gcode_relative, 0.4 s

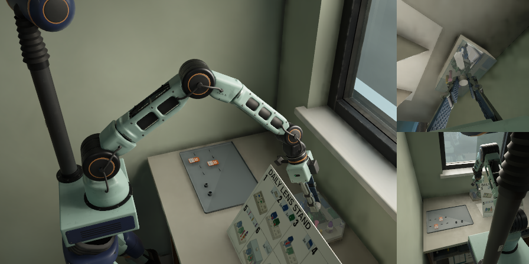R 684 -141 110, 29 -27 -92, 68 74 0, 25. Base. Camera 63 -978 1110, 22 79 -58, 96 -29 -4

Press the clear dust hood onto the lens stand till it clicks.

G91 G1 X-0.2 Y0.1 Z-6.1 A0.0 B0.0 C0.0 S14.8
